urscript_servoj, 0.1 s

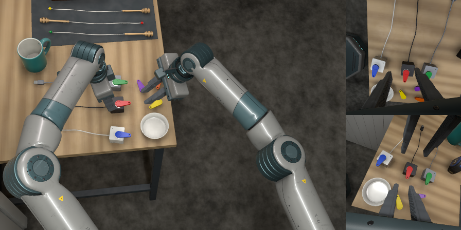R joints 93 -17 -73 31 -82 80 -62, 722 262 107, -2 48 -88, 95 29 14, 26. L joints -57 139 47 73 126 -75 -49, 706 383 110, 3 -14 -99, 92 39 -2, 58. Torso joints 598. Camera 80 270 1430, 40 -6 -91, 2 -100 7
servoj([1.6213, -0.2926, -1.2756, 0.5396, -1.4360, 1.3926, -1.0832]) # right
rq_move(203) # right
servoj([-1.0010, 2.4281, 0.8144, 1.2723, 2.2056, -1.3033, -0.8528]) # left
rq_move(139) # left
set_torso([0.598])

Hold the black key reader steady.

servoj([1.5592, -0.2471, -1.2927, 0.6782, -1.4723, 1.2530, -0.8186]) # right
servoj([-1.0847, 2.4495, 0.8635, 1.2083, 2.2087, -1.2951, -1.0574]) # left
